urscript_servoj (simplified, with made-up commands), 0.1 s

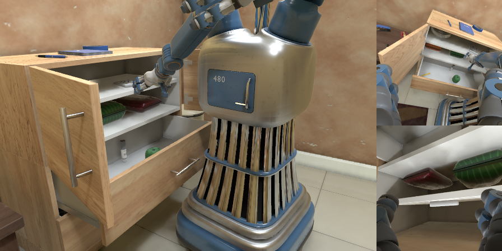R joints -46 102 -51 135 59 4 -8, 214 -347 660, -20 -77 -61, 94 -33 11, 106, tips 0 -65 116, 16 64 117, -15 63 118. L joints 18 38 -6 95 54 76 -24, 498 164 931, 9 -94 -32, -91 -22 37, 115, tips 0 72 116, 15 -71 117, -15 -71 117. Torso joints 75. Camera 945 495 877, -71 -63 -33, -66 75 -1
right: servoj([-0.8042, 1.7882, -0.8945, 2.3507, 1.0295, 0.0638, -0.1324])
right: rq_move(19)
right: set_thumb([0.000, -0.065, 0.116])
right: set_index([0.016, 0.064, 0.117])
right: set_middle([-0.015, 0.063, 0.118])
left: servoj([0.3210, 0.6632, -0.0976, 1.6506, 0.9408, 1.3349, -0.4149])
left: rq_move(0)
left: set_thumb([0.000, 0.072, 0.116])
left: set_index([0.015, -0.071, 0.117])
left: set_middle([-0.015, -0.071, 0.117])
set_torso([0.075])

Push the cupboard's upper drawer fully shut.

right: servoj([-0.9430, 1.8407, -0.9126, 2.2674, 1.0304, 0.3240, -0.0245])
right: rq_move(20)
right: set_index([0.015, 0.064, 0.117])
right: set_middle([-0.015, 0.063, 0.117])
